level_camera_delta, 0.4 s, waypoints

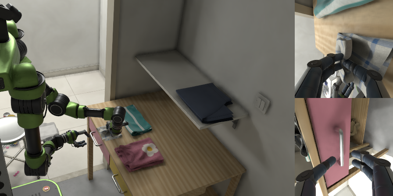R -250 1414 1481, 67 56 49, -45 83 -32, 34, tips 0 -26 146, 12 25 147, -12 25 147. L -102 1323 1496, -34 67 66, 31 74 -60, 0, tips 0 6 142, 12 -8 145, -12 -7 145. Base. Camera 2104, 6 58 81, 99 -10 0

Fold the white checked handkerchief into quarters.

R500500500500500500499t500501500i500499500m500500500 L500500500500500500513t500510504i500494502m500492502
